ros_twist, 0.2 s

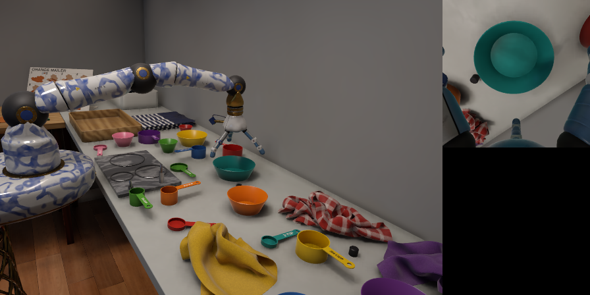R 719 -85 97, 6 0 -100, 99 15 6, 142, tips 0 -107 129, 93 54 131, -93 54 131. Base. Camera 65 -1017 503, 51 80 -33, 85 -52 4

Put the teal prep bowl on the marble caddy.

twist: {linear: {x: 0.001, y: 0.000, z: -0.076}, angular: {x: 0.00, y: 0.01, z: -0.01}}
gripper: {position: 0.142}
thumb: {thumb_x: 0.000, thumb_y: 0.025, thumb_z: 0.025}
index: {index_x: -0.019, index_y: -0.013, index_z: 0.015}
middle: {middle_x: 0.016, middle_y: -0.009, middle_z: 0.010}
cmd_vel: {linear: {x: 0.000, y: 0.000}, angular: {z: 0.00}}
